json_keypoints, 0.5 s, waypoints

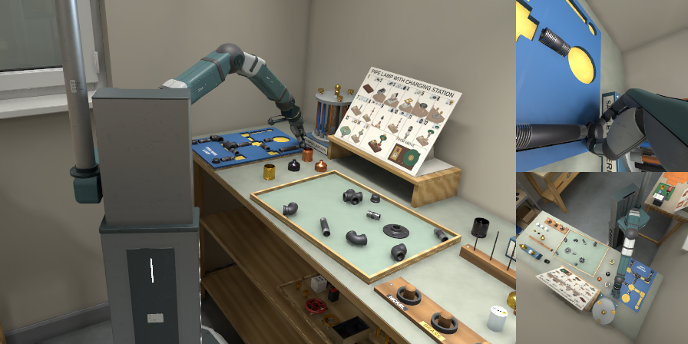R 535 -552 34, -19 -37 -91, 95 -30 -7, 14, tips 16 26 124, 16 66 125, 7 45 63. Base. Camera -1307 -174 743, 91 -10 -41, -9 -100 3
{"arm": {"points": [556.8, -507.2, 142.8, 518.3, -546.4, 34.8, 550.8, -556.9, 32.4], "thumb": [15.6, 25.9, 124.2], "index": [15.7, 65.8, 125.2], "middle": [6.5, 44.5, 62.9]}, "base": [0.0, 0.0, 0.000]}

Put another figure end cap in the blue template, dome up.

{"arm": {"points": [552.7, -500.3, 137.7, 525.0, -548.8, 31.0, 544.5, -554.4, 30.4], "thumb": [17.1, 38.8, 121.1], "index": [16.4, 54.0, 122.0], "middle": [6.5, 44.6, 62.9]}}
